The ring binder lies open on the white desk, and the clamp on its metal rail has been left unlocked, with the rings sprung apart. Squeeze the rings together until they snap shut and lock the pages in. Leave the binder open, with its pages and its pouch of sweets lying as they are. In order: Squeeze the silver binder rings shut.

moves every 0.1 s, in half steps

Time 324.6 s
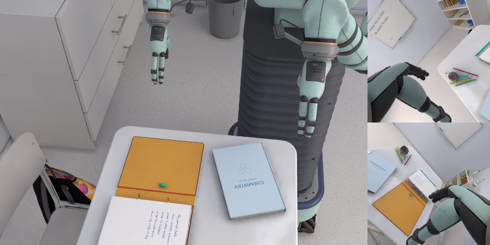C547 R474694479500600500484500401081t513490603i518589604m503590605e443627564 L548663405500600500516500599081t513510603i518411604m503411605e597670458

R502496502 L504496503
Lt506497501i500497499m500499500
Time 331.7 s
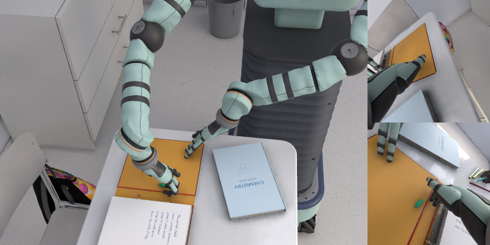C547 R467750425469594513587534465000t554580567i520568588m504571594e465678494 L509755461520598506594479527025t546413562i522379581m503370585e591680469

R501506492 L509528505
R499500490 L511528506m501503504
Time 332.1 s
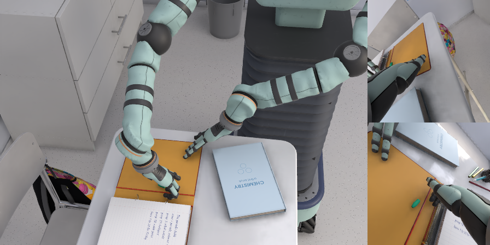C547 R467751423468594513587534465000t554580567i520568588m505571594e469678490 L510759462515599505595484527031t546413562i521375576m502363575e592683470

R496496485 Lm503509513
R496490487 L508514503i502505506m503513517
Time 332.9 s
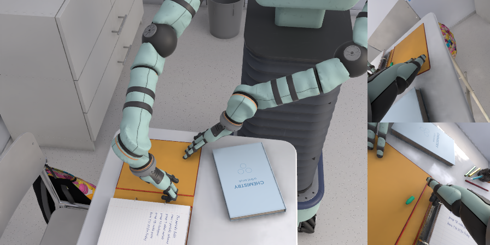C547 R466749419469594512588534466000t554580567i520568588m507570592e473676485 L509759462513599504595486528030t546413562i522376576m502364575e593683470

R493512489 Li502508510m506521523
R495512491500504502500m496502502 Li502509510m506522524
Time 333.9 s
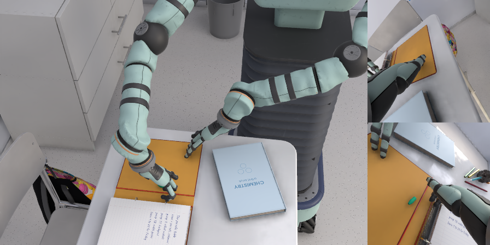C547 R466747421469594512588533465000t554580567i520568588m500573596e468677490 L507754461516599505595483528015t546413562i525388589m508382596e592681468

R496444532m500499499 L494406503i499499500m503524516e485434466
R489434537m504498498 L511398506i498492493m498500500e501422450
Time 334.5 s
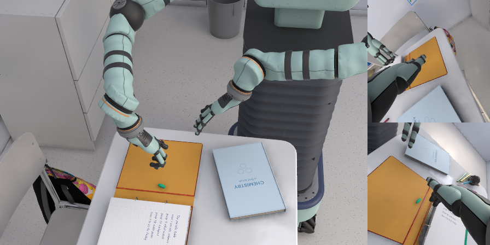C547 R459727432468594512587534464000t554580567i520568588m504571594e452668503 L517728461519598505594480527022t546413562i523380582m504376591e600663454

R480454527 L538470499m499494494
R485468520 L526482500i499500500
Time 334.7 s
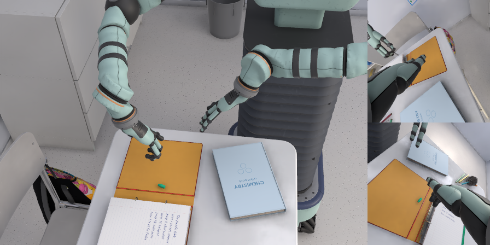C547 R457722435468594512587534465000t554580567i520568588m504570594e449665507 L520726461520598505594480527024t546413562i523380581m504373587e604661451

R492482511
L506496501
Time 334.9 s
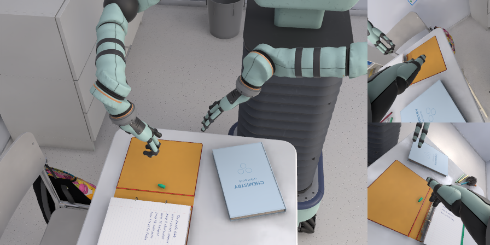C547 R456721435468594512587534465000t554580567i520568588m504570594e448663508 L521726461520598506594479527024t546413562i522380581m504371586e605661451

hold
hold
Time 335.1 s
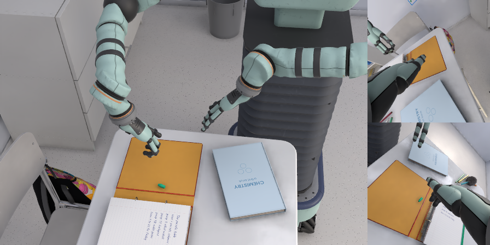C547 R456721435468594513587534465000t554580567i520568588m504570594e448663508 L521726461520598506594479527024t546413562i522380581m504371585e606661451

hold
hold
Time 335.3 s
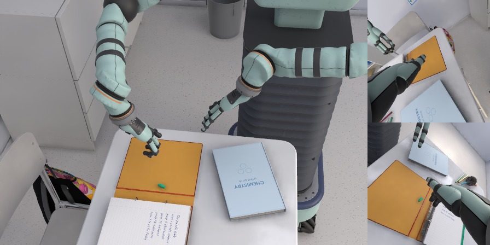C547 R456721435468594513587534465000t554580567i520568588m504570594e448663508 L521726461520598506594479527024t546413562i522380581m504371585e606661450

hold
hold
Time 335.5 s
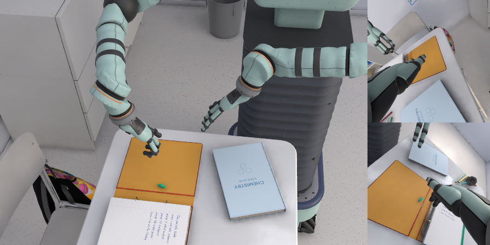C547 R456721435468594513587534465000t554580567i520568588m504570594e448663508 L521725461520598506594479527024t546413562i522380581m504371585e606661450

hold
hold
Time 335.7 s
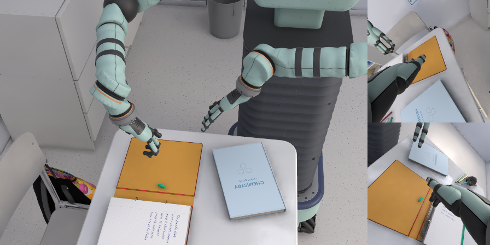C547 R456721435468594513587534465000t554580567i520568588m504570594e448663508 L521726461520598506594479527024t546413562i522380581m504371585e606661451

done
